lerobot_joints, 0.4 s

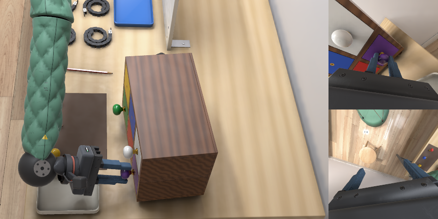R joints 107 27 -85 122 -71 93 -84, 541 47 400, 0 0 -100, 0 100 0, 110. L joints 90 35 -123 77 29 -90 -120, 985 466 72, 45 84 -31, 26 -45 -86, 28. Torso joints 678. Camera 1497 41 1222, -42 43 -80, 61 79 10
{"right_j1.pos": 107.0, "right_j2.pos": 26.8, "right_j3.pos": -84.7, "right_j4.pos": 121.9, "right_j5.pos": -70.7, "right_j6.pos": 92.9, "right_j7.pos": -83.8, "right_grip.pos": 100, "left_j1.pos": 90.0, "left_j2.pos": 35.4, "left_j3.pos": -123.1, "left_j4.pos": 76.9, "left_j5.pos": 29.0, "left_j6.pos": -89.6, "left_j7.pos": -119.7, "left_grip.pos": 25, "t1.pos": 678.0}

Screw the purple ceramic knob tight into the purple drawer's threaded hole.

{"right_j1.pos": 107.2, "right_j2.pos": 26.7, "right_j3.pos": -84.5, "right_j4.pos": 121.7, "right_j5.pos": -70.4, "right_j6.pos": 93.1, "right_j7.pos": -83.8, "right_grip.pos": 100, "left_j1.pos": 96.4, "left_j2.pos": 31.4, "left_j3.pos": -135.1, "left_j4.pos": 77.2, "left_j5.pos": 37.1, "left_j6.pos": -85.7, "left_j7.pos": -165.5, "left_grip.pos": 39, "t1.pos": 673.7}
